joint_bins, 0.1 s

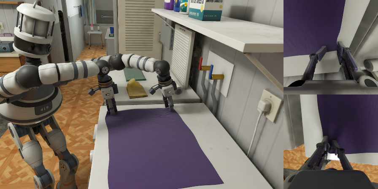R joints 144 -17 77 59 -56 -77 23, 408 177 870, 4 17 -98, 76 -65 -8, 15. L joints 137 27 58 36 -79 -88 53, 599 402 871, 11 29 -95, -76 64 11, 39. Torso joints 353. Camera 1033 -398 1375, -55 71 -44, 78 62 3

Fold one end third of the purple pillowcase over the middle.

128 129 128 128 128 129 128 16 129 129 128 130 128 128 130 62 128
